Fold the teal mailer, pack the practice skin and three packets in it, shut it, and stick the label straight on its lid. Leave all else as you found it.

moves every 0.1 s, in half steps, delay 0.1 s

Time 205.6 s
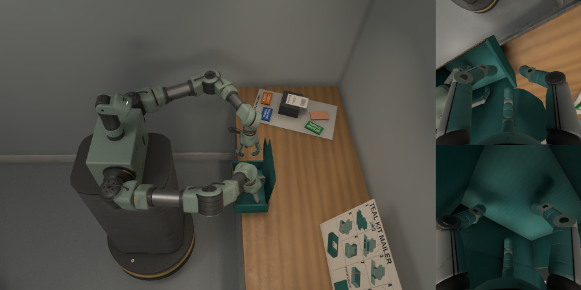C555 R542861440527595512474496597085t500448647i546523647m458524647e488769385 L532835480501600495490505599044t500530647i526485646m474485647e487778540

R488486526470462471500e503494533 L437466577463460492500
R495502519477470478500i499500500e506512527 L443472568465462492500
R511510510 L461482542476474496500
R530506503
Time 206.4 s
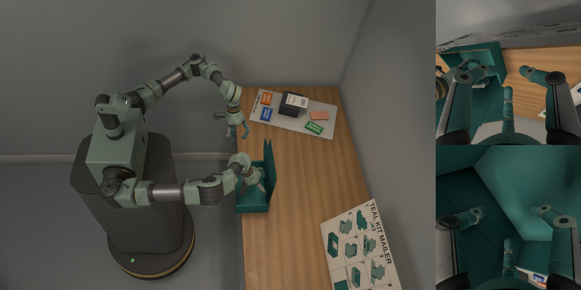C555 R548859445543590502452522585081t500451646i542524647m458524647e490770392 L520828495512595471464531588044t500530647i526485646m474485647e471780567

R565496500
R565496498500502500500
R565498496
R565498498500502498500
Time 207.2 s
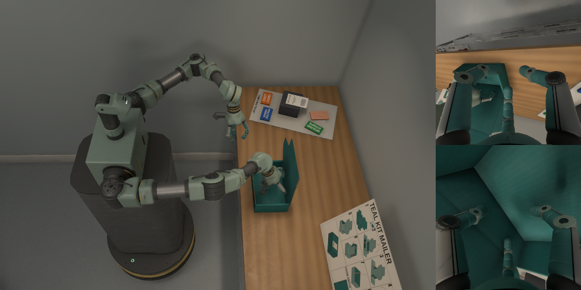C555 R570859446543590500454522586081t500451646i542524647m458524647e491782404 L520828495512595471464531588044t500530647i526485646m474485647e471780567

R466420497
R458416495
R456414495
R462424498
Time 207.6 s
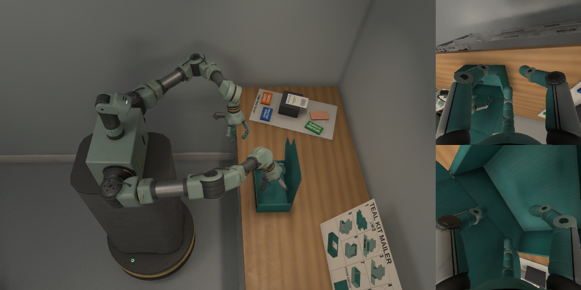C555 R568848446544590500454522586081t500451646i542524647m458524647e490773401 L520828495512595471464531588044t500530647i526485646m474485647e471780567

R474448498
hold
R492490497
hold
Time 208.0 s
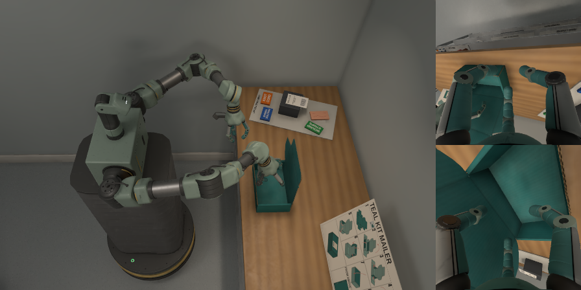C555 R563838446544590500454522586081t500451646i542524647m458524647e489765397 L520828495512595471464531588044t500530647i526485646m474485647e471780567

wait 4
L496496497
hold
hold
R470486461514518504500 L480474497t500506500i505497500m494497500
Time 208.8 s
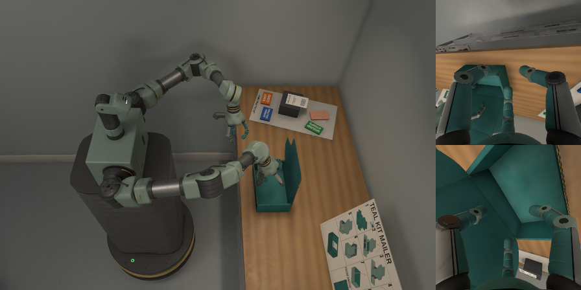C555 R563838446544590500454522586081t500451646i542524647m458524647e489765397 L520828495512595471464531588044t500530647i526485646m474485647e471780567

R443474424527538510500e481466404 L464452496500498500500t500515500i512493500m487493500
R422464392536552514500 L446448494504488503500t500522500i519489500m481489500
R411462383538556514500 L435460486505476505500t500525500i523487500m477487500
R410464380540556516500 L430480483507464507500i517490500
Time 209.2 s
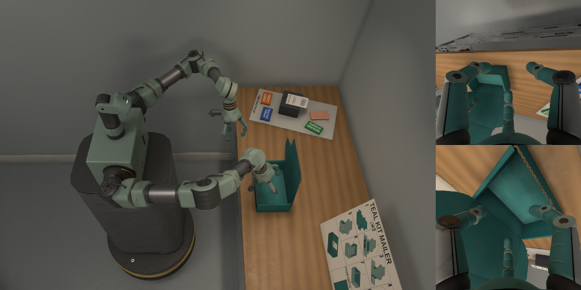C555 R555834434540592505472507596081t500451646i542524647m458524647e486760384 L514822495512595472461530587076t500547647i540477647m461477647e469776569

R411464383540556516500 L428490484509456509500
R413464383540556516500 L428496484511454510500
R413464383540556516500 L426498482510452512500
R411464383540556516500e408508366 L426498482510452512500
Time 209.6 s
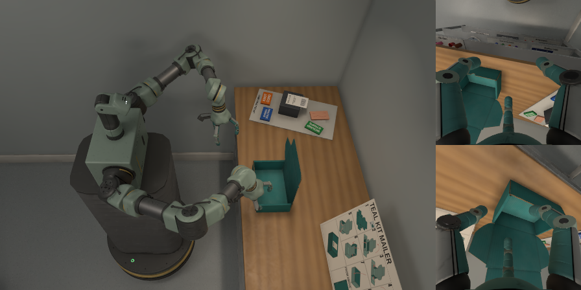C555 R540829414535593514505483599081t500451646i542524647m458524647e475756358 L503820492514597480439524576106t500561647i553470647m447470647e467769569

R411466383540556516500 L424496482508452511500
R411464385540556516500 L424496484509452509500
R411466385540556518500 L426498484511452510500
R413464385538556516500 L426498484511450510500
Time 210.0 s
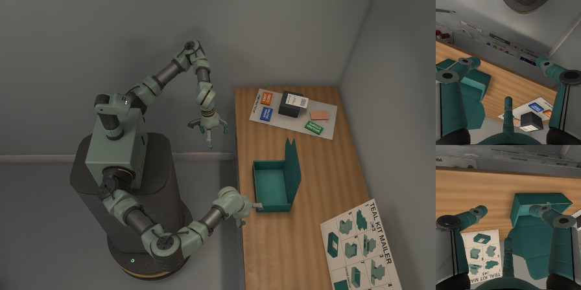C555 R526823395533591525538463585081t500451646i542524647m458524647e458758335 L490820489512599489419516557106t500561647i553470647m447470647e468760565

R418466392536554516500 L431498485509454509500
R439476424526538512500 L451498490507466507500
L472498498
hold
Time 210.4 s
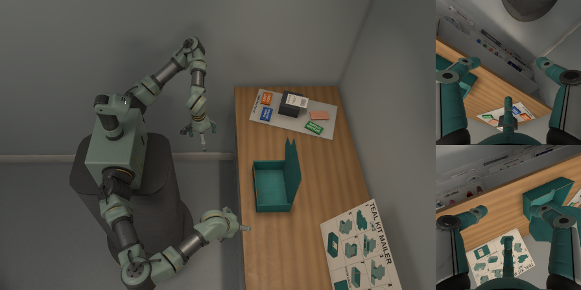C555 R513818378534588533562453563081t500451646i542524647m458524647e437765319 L480820487509600497407510537106t500561647i553470647m447470647e468750558

hold
hold
hold
hold
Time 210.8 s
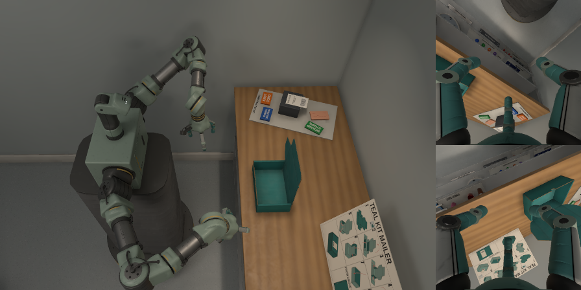C555 R513818378533588533563453562081t500451646i542524647m458524647e436766318 L480821487508600497407509535106t500561647i553470647m447470647e468749558

hold
L496498499
hold
L498498502
hold
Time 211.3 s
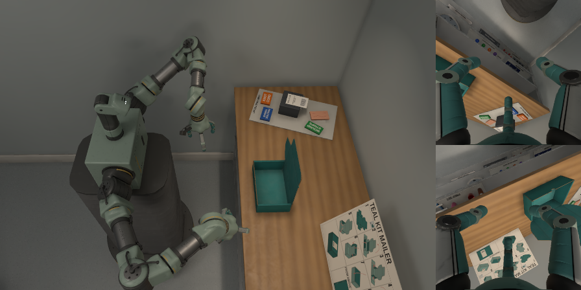C555 R513818378533588533563453562081t500451646i542524647m458524647e435766318 L479820487508600497407509535106t500561647i553470647m447470647e469749557

hold
B500501499
B503504492
B509510478
B515516462
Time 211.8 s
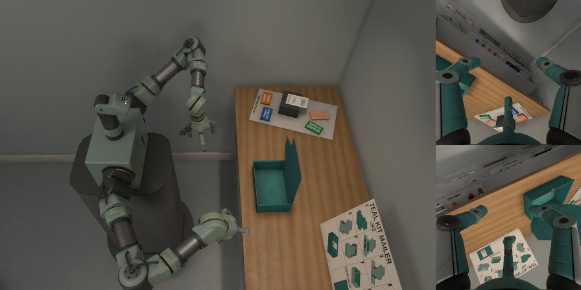C555 R513818377534588533564453561081t500451646i542524647m458524647e435766318 L480820486509600497407509536106t500561647i553470647m447470647e470749557

B520522449
B524527439
B527529432
B528530430
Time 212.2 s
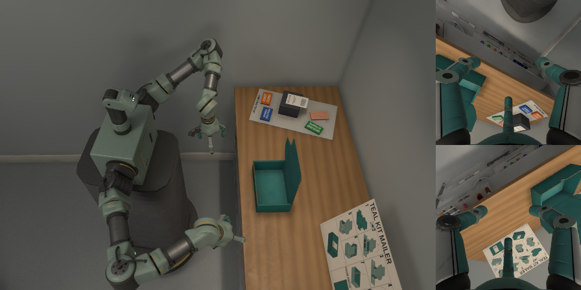C555 R509818369538588528572453551081t500451646i542524647m458524647e424766322 L493820482508600496413509549106t500561647i553470647m447470647e492750554

B527529431
B525527436
B522524445
B517519457
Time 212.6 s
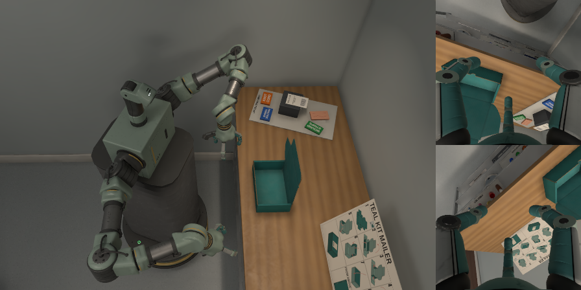C555 R502818359543588519581453536081t500451646i542524647m458524647e408766330 L509821473507600494425509566106t500561647i553470647m447470647e523749542

B511512472
B505505487
L492496499500500500500
hold
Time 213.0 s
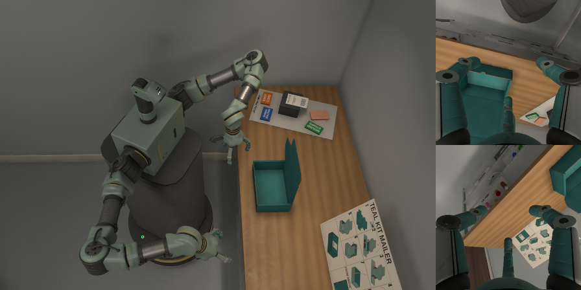C555 R498818355544588515584453528081t500451646i542524647m458524647e401766334 L516821468506600494432509572106t500561647i553470647m447470647e536749535

hold
hold
hold
hold
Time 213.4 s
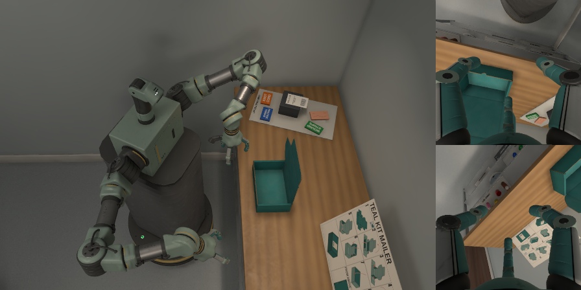C555 R497818354545588515584453528081t500451646i542524647m458524647e401766334 L514820467506600494432509572106t500561647i553470647m447470647e536749535

hold
hold
L535512538500512500500
L572528572502522500500
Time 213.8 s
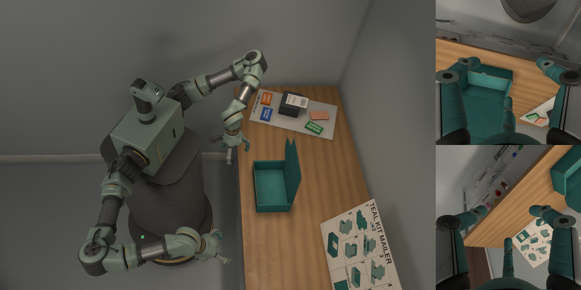C555 R498818354544588515584453528081t500451646i542524647m458524647e402766334 L515821467506600494431509572106t500561647i553470647m447470647e536749535

L603542603502530500500
L610546613502532500500
L611546615504534501500
L608544612504534501500
